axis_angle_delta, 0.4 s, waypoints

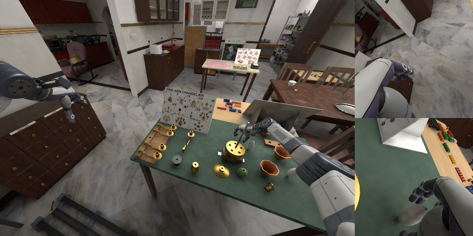R 685 -442 838, 0 0 -100, 88 47 0, 52, tips 15 13 124, 24 80 125, 6 80 125, -10 40 66, -21 39 60. L 541 420 1178, 9 1 -100, -98 -17 -9, 96, tips 15 12 123, 21 -106 124, 4 -106 125, -13 -107 122, -28 -104 102. Base. Head 0 40. Camera 135 0 1476, 77 0 -64, 0 -100 0

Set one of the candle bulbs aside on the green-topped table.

right position: 0.0 0.0 0.0; gripper: 2.6; thumb: 0.0 1.3 0.0; index: 0.0 -1.3 0.0; middle: 0.0 -1.3 0.0; ring: 0.0 0.0 -0.1; little: 0.0 0.0 0.0
left position: 0.0 0.0 0.0
base: 0.0 0.0 0.0
